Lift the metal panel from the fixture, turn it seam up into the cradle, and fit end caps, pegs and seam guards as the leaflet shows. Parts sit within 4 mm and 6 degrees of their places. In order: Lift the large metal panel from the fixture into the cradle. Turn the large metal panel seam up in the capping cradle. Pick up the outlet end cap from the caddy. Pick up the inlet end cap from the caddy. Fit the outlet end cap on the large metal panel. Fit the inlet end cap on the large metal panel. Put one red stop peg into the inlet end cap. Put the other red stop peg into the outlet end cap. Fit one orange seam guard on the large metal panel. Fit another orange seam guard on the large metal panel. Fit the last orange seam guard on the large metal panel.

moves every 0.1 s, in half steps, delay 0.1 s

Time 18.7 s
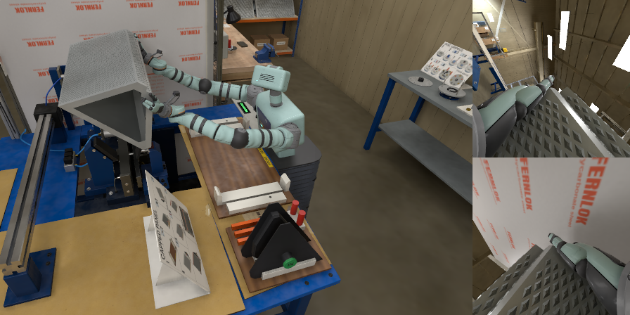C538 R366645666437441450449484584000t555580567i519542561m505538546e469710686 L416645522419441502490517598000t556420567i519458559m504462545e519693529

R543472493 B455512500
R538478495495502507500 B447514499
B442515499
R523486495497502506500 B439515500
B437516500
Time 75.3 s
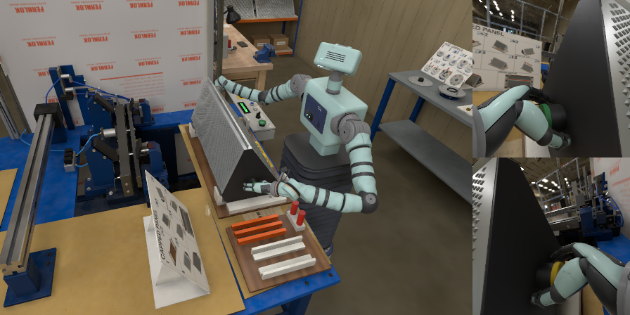C538 R478734664526547416404500470062t512503604i518579605m503576605e557727687 L533735502471552580594500534062t512497604i518422605m503424606e640717463

R501496501t500509500i500495501m500497500 L503496497
R498486518t500506500 L509486481i500502501
R493474536t501509500i500495500m500495500 L516474464t500496500i500505500m501503499
R497462544504498502500t501518498i500488500m500491500 L523464457t500494500i500506500m501505500
R508450544507498502500t500501500i500497500m500496500 L532456458497500500500t500494500m500505500
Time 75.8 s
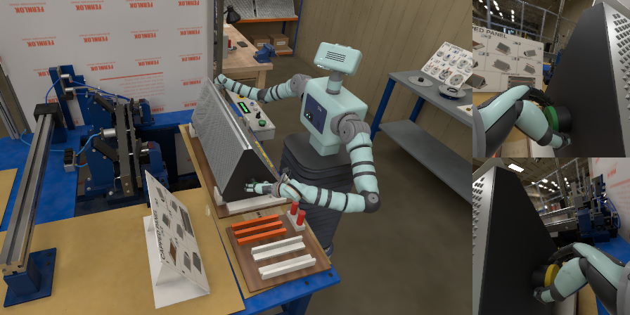C538 R477732668526547416405500470049t513511604i518573605m503573605e555723689 L534732498471553580594500534058t512496604i518426605m503424605e642714462

R529432538513500505500t500499500i500499500m500499500 L543446464492500497500t500495500i500505500m500505500
R550416528517498506500t499492501i500500499m500499500 L551438473489502497500t500496500i500503500m500505500
R560408518520498507500i500498500e542476546 L556436476489502497500t500495500i500503500m500502500
R562408506520498507500i500499500e539472543 L555438474487502495500t501486498i500509499m500504499
R560414480518498505500t500499500e537472537 L552450471487502495500t500497500i500502500m500501500
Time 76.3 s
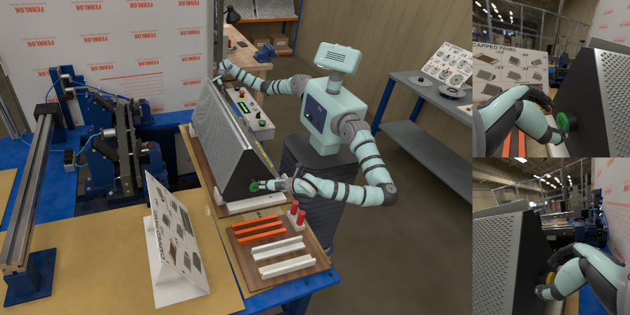C538 R486713677525559423405500469041t513513605i518567605m504567605e562715700 L546718488473559576594500534043t513488604i518433605m504432605e653699458

R555424453517496506500 L547462471489502497500t500503500i500498500m500501500
R546440428513498505500 L538480471492500497500
R538452411510498502500 L531494472492500497500
R536458403508498503500e494490503 L527498473492502497500
R534462401507500502500e487488498 L525500474493502498500
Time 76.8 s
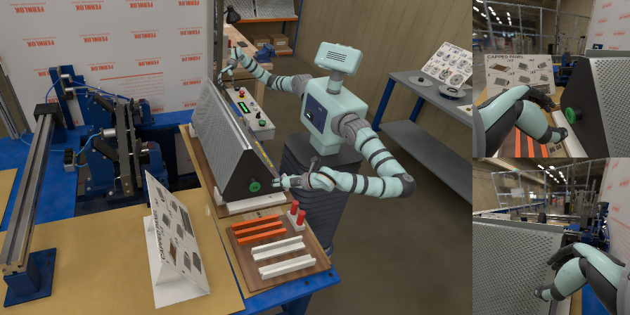C538 R499696663522572434405500468042t512512605i518567605m504566605e569709707 L557710480475568569594501533041t513487604i518434605m504433605e663690459

R533462402506500503500e480478499 L524500476494500497500
R533462402506498503500e475468499 L525500477494500497500
R536466403506498503500e469462496 L525502480493500498500
R536468403506498503500e464456493 L523502481493500498500
R536472400504498502500e457452488 L522504483494500497500
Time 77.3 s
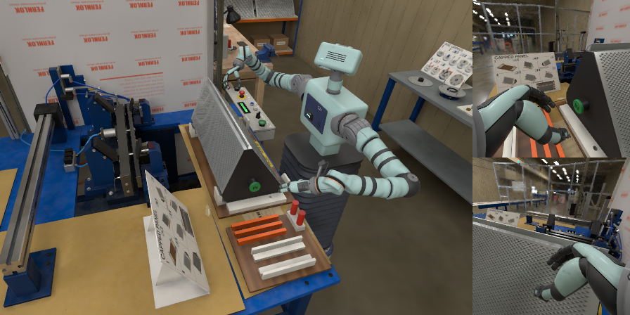C538 R508686636521577440405500468042t512512605i518567605m504566605e563701707 L564711473477572565595501533041t513488604i518434605m504433605e668691461

R534474398503498503500e453446481 L523504484494500497500
R536478400503496503500e450446475 L520506487494500497500
R536482400501496501500e444452465 L520506490496500498500
R537486398501496501500e434460449 L520508492496500498500
R535486405501494501500e432470437 L519508497496500498500
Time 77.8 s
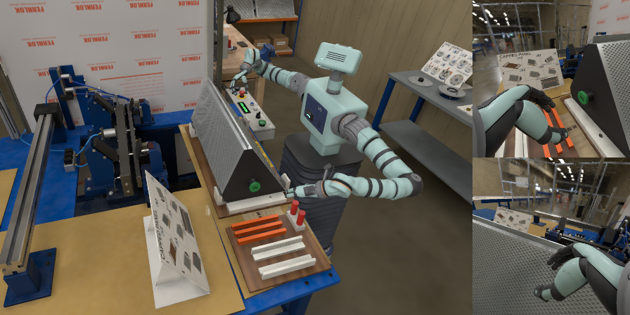C538 R517681608521581445406501465042t512512605i518567605m504566605e549686701 L570713469478576561594500533041t513488604i518434605m504433605e672692463

R522490442 L511502498
hold
R504496502 L501496504
hold
R504498496 L504498504
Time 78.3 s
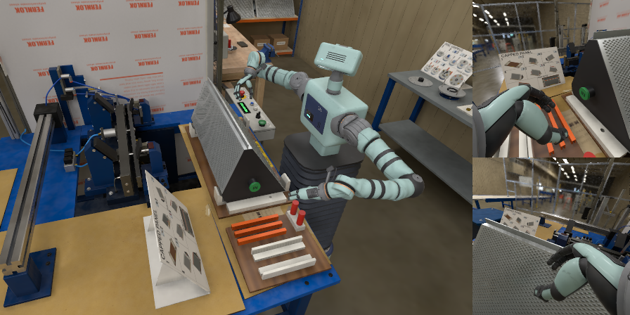C538 R522680595522582447407501463042t512512605i518567605m504566605e540682692 L572715468479577560594500533041t513488604i518434605m504433605e674693464

R516498458500498500500 L508502500497500500500
R531498418501494501500 L513508499
R536498400501492501500e438490405 L516512499497500500500
R539500397499492501500e445492398 L517514501
R540502398499494501500e452494395 L517512504499500499500
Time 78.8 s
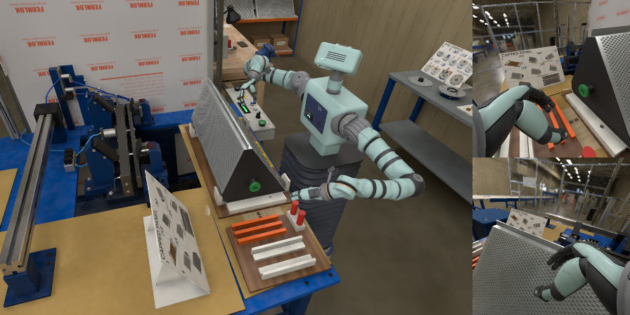C538 R527680580524582448409501460042t512512605i518567605m504566605e530679678 L574717468479578558594501533041t513488604i518434605m504433605e676694466

R541502403497494500500e462496391 L515510508496500498500
R540504404497492500500e474496391 L517512509
R538504403499492501500e482496392 L517512509
R538504403499492501500e491500392 L517512506499500499500
R538504403497492500500e499502395 L515512505
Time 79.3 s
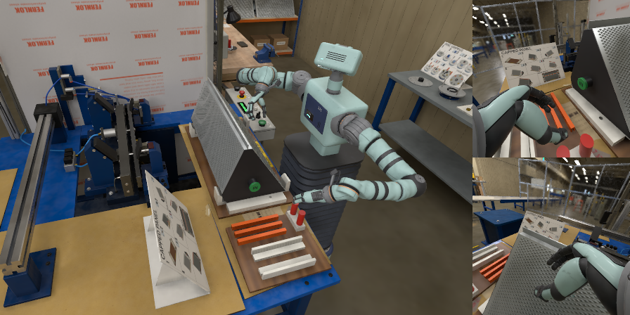C538 R537682552527582450412500453042t512512605i518567605m504566605e521677649 L578721469479580557594501533041t513488604i518434605m504433605e680697468

R541510403499492499500e508502396 L514512506497502500500
R543514404499494501500e515508397 L514512506496502498500
R544520409499494501500 L514512506
R545530413497492500500 L511512506
R545542418497494500500 L508510506497500500500
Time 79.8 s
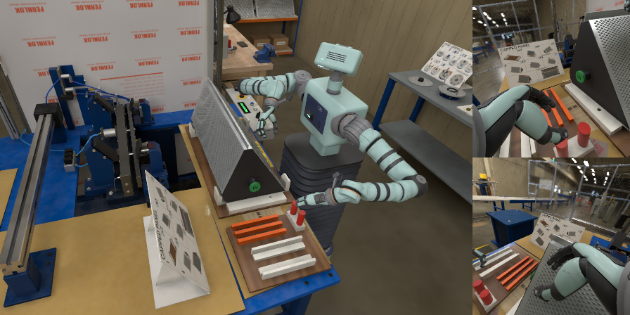C538 R548686525531582452415501447042t512512605i518567605m504566605e523678621 L582726469481581555595500532041t513488604i518434605m504433605e683699471

R546552423497494500500 L508512506
R546560431497494500500 L507512505
R547568438497494500500 L504510504
R548574446 L503510503
R548578451499496501500 L501510504
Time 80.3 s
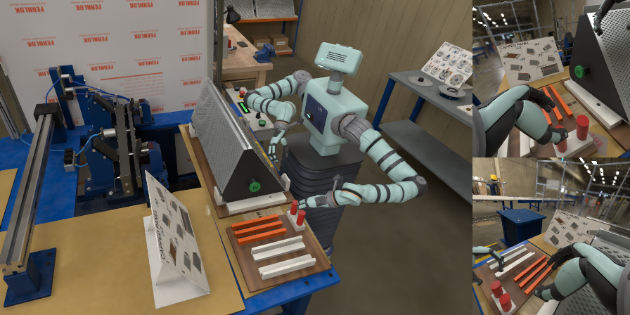C538 R560702504534582454419501442042t512512605i518567605m504566605e532687602 L584730470481582554595500532041t513488604i518434605m504433605e684701473

R546580453499496501500 L501508504
R547580454497496500500e536518462 L501508501
R546578455497496500500e530484459 L501508501
R541572459e533472456 L500508503
R531556469500498500500e533478462 L500506503
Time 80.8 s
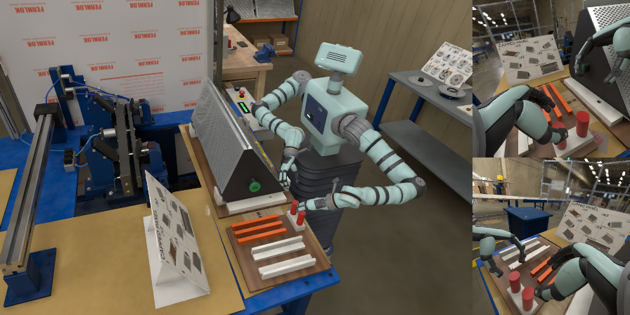C538 R573725490535582455421500439042t512512605i518567605m504566605e542693591 L584734470481582554595500532041t513488604i518434605m504433605e684703473

R521538478500498500500e527484473 L503502503
R512518492e515492484
Re506498495
R500498503
hold
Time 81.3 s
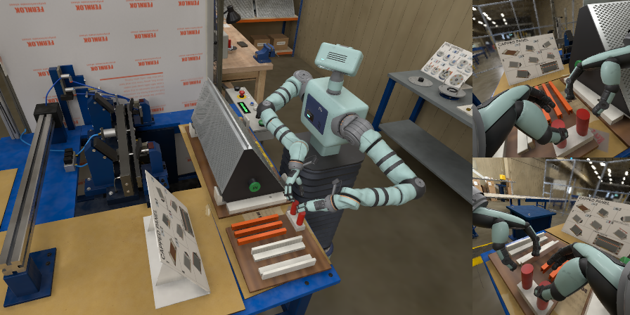C538 R578734484536582455422500438042t512512605i518567605m504566605e547689585 L584735470481582554595500532041t513488604i518434605m504433605e684704474

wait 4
R501496504
hold
L498496504
hold
L500498506
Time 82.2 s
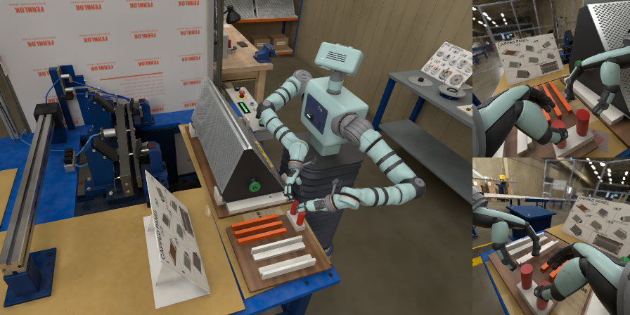C538 R578734484536582455422500438042t512512605i518567605m504566605e547690585 L583735470481582554595500532041t513488604i518434605m504433605e684704474

L501498504
hold
hold
R503520506e504498496 L500516503
R504542507499498501500e506500495 L500538503
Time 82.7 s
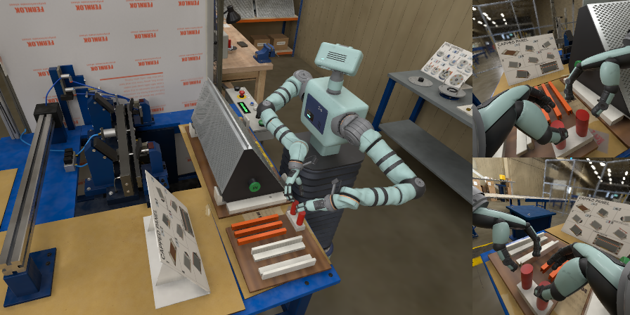C538 R578735484536582455422500438042t512512605i518567605m504566605e547690585 L583736470481582554595500532041t513488604i518434605m504433605e684704474

R503546506e507512496 L501544501
R503542506t500503500i500497500m500498500 L501538501t500497500i500502500m500502500
R503534506t500509500i500492500m500492500 L501532501t500492500i500508500m500508500
R501526504t500512500i500488500m500488500 L501526504t500488500i500512500m500512500
R501514504t500506500i500494500m500494500 L501514504t500492500i500508500m500508500
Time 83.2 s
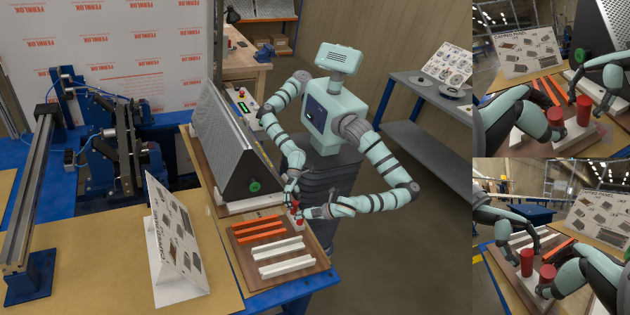C538 R578747485536582455422500437032t512517605i518562605m504562605e548693585 L583747470481582555595500532032t513483604i518439605m504438605e683710476

Rt501505499i500497500m500499500 Lt500497500i500502500m500501500
Rt501508498i500496499m500499499 Lt500494499i500503499m500500499
Rm500498499 Lt500492498
Rt500508498i500493498m500496499 Lt500491498i500506499m500504499
Rt500506498i499494498
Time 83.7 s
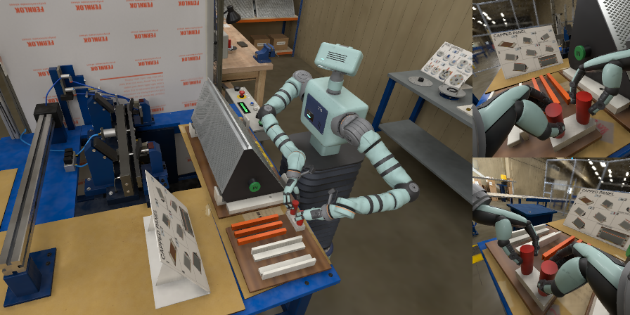C538 R578748485536582455422500437023t513522604i518557605m504558605e549695585 L583748470481582554595500532023t513478604i518442605m503442605e683712476

Rt500505499i499496499
Rm500498500
hold
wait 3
R498498504
hold
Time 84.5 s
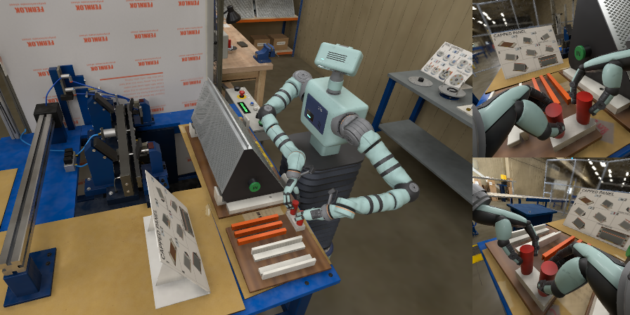C538 R578748485536582455422500437023t513522604i517557605m503558605e549695585 L583748470481582554595500532022t513478604i518443605m503442605e683712476

hold
Rt499507498i500496499m500497499
Rt499508498i500495499
R501496504t499509498 L501496501
R501484504 L501484501
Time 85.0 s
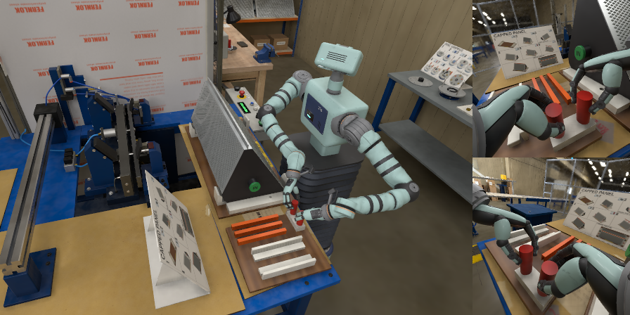C538 R578748485536582455422500437022t513522604i518557605m503557605e549695585 L583748470481582554595500532022t513478604i518443605m503442605e683712476

R501470501t500507499 L501470504e502490496
R503462503t500505499i500497499 L501462504e503486494
R503460503 L501460504e503480492
R503458503t501507498i500496499e496468496 L503458503e500478492
R501460504t501508498e497458494 L500460503e500480492
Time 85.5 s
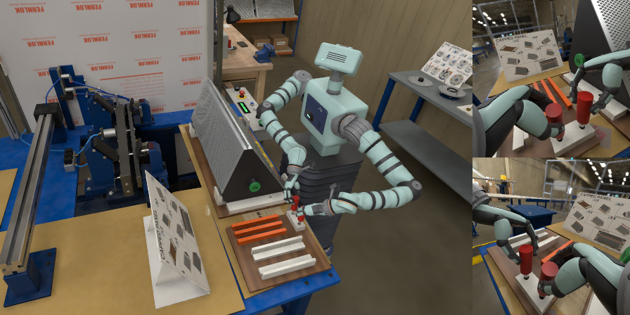C538 R578741485536582455422500437023t512521604i518556605m503558605e547691585 L583740470481582554595500533022t512478604i518443605m503442605e684708475

R500474503t501509498i500495499 L500474503e500486494
Rm500496499 Le499498499
hold
R503496503
hold
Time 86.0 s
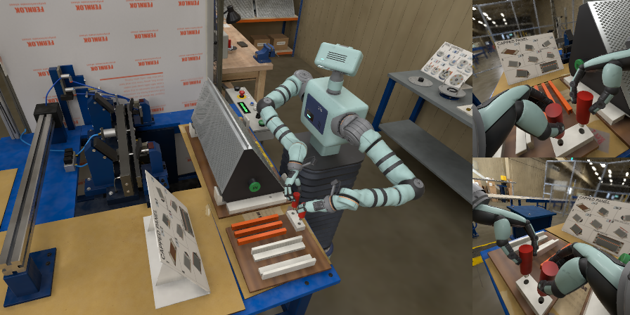C538 R578736485536582455422500437022t512522604i518556605m503557605e546685585 L583736470481582554595500532022t512478604i518443605m503442605e684705474

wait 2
R497476514502500493500e490472507
R492454527504502483500e477446516
R487434539504504475500e465438532 Lt502492498i499506498
R484418547504504469500
R481410553506504468500
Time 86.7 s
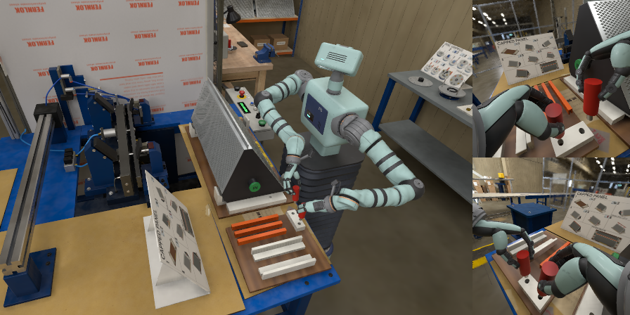C538 R576728490544578456422510438022t512522604i518556605m503557605e541676589 L583737470481582554595500532022t513478604i518443605m503442605e684705474

R481408553507504466500
R482406552506504465500e465466556
R483408553506502465500e468480557
R480410556506502465500e470480560
R478412558503504468500 L501496504
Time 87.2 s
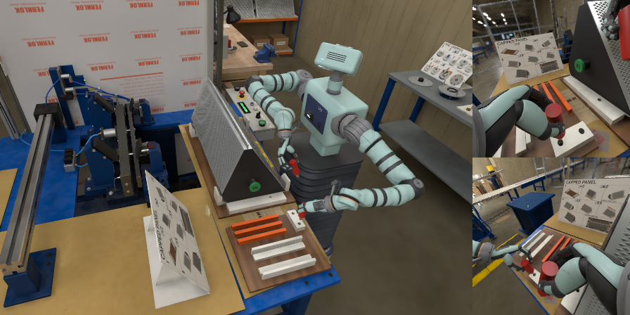C538 R572704504565563457427537443022t512522604i518556605m503557605e531666605 L583737470481582554595500532022t513478604i517443605m503443605e684705474

R476418563500502470500 L500494506
R472422567497502473500 L498492507499500499500
R464428573490502477500 L497494508
R460438577487502482500 L497494511
R457448583482502486500 L494490514
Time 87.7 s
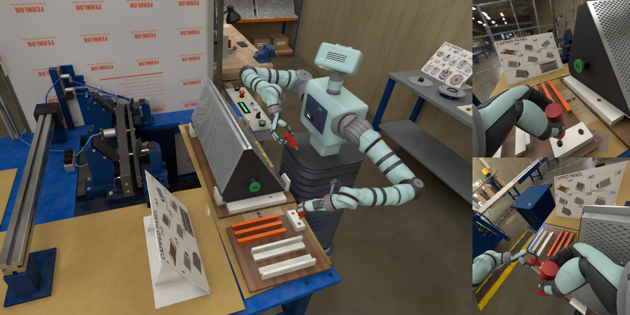C538 R564682520577542453437554444022t512522604i518556605m503557605e523662625 L583736471482582554595500532022t513478604i517443605m503443605e684704473

R451456586476502492500 L492490515t500491498i500505499m500502499
R448466588472502499500 L492490515
R445476588470502503500 L492490515
R444484587469502507500 L491490517
R444490587466502510500 L489488518
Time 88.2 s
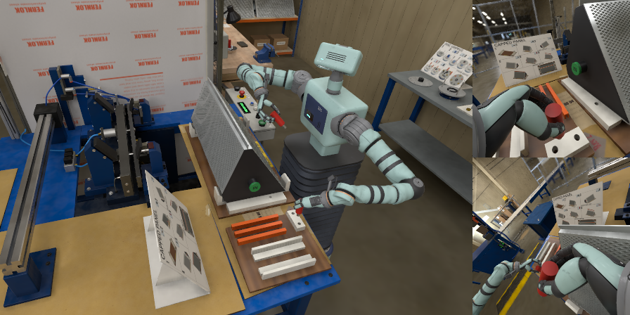C538 R550671543578527443437543435022t512522604i518556605m503557605e522672654 L580735474482582554595500532023t513478604i517443605m503442605e682703472

R445496588467502511500 L489488518
R446498590468504513500 L489490518
R450502594472504514500 L489490518
R455506596478506515500e553568570 L489490518
R460508599482506516500e558558566 L489490518
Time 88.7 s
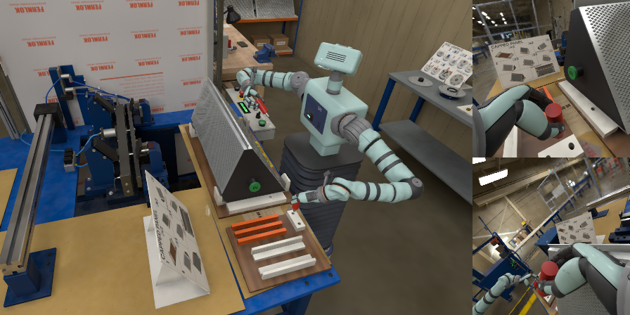C538 R535670567573518434431514429022t512522604i518556605m503557605e531689679 L577732479482582554595500532023t513478604i517443605m503442605e680702470

R464512600488508516500t502508498m501496498e561544564 L491492519501500499500
R471516599494508517500 L489492518
R477518599498510518500 L489492518
R481522601503512519500 L491494517
R488524603511512517500 L491494517
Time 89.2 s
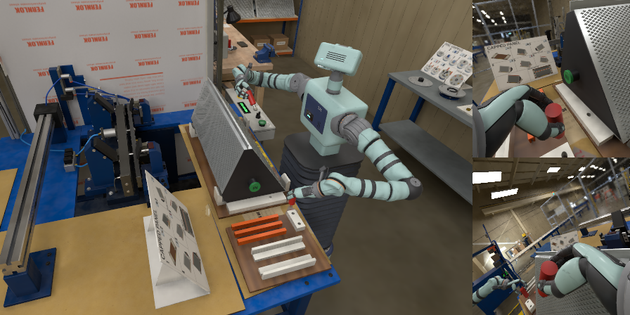C538 R525674593563522426424496435022t513522604i518556605m504557605e549700697 L573731484482582554595499533023t513478604i517443605m503442605e677700467

R494526600513512518500 L491494517
R497526592515512516500 L491494517
R500516557512508510500
R502504520 L500496503
hold
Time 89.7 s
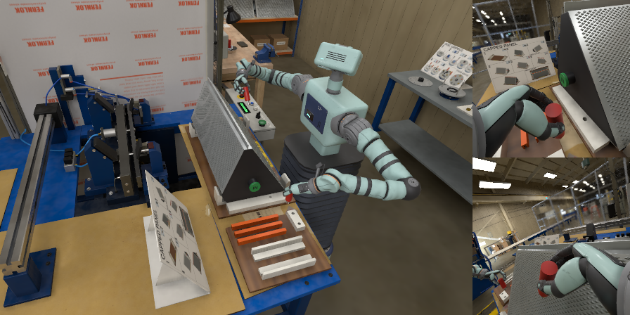C538 R522682617550539422418491443022t513522604i518556605m504557604e567701709 L571730488482582554595499532023t513478604i517443605m503442605e674699465

hold
hold
hold
hold
L503498500
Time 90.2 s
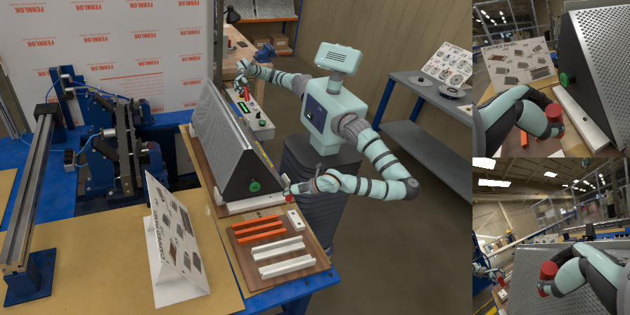C538 R522682617550539423418491443022t513522604i518556605m504557604e567701709 L570731487482582555595499532023t513478604i517443605m503442605e674699465

hold
hold
hold
R501510543507508507500 L495496507
R499524585516514515500 L491494514
R501530599519516518500 L492494518
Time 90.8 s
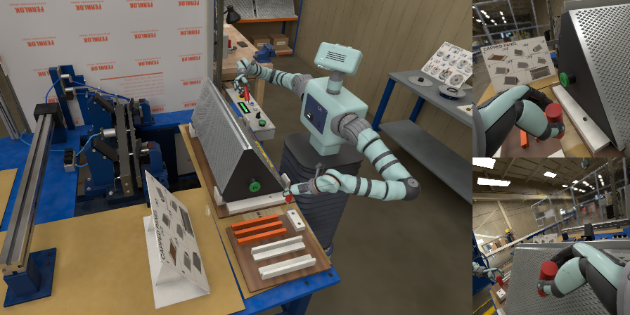C538 R522683621547542422417491445022t513522604i518556605m504557604e571701711 L570731488482582555595499532023t513478604i517443605m503442605e673699465

R501530599520516519500 L492494518
R498530599520516516500 L489496518
R494532595522514515500 L488496516
R490534593522514515500 L488498516e486512497
R486536591523514514500 L485498516e482512495
